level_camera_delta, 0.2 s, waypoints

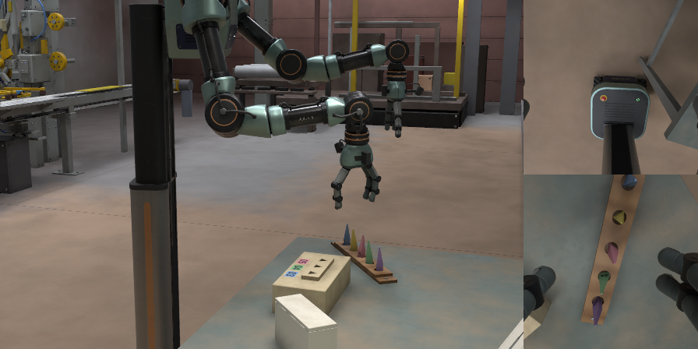R 234 410 1667, 2 99 13, 85 -9 53, 80, tips 0 -53 146, 12 44 147, -12 44 147. L 404 290 2065, 0 100 0, -4 0 -100, 126, tips 0 75 145, 12 -74 147, -12 -74 147. Base. Camera 1395, 0 20 98, 100 0 0

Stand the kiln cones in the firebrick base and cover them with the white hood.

R510531491502519500482t500509500i500488500m500488500 L500500500500500500500 B500500500
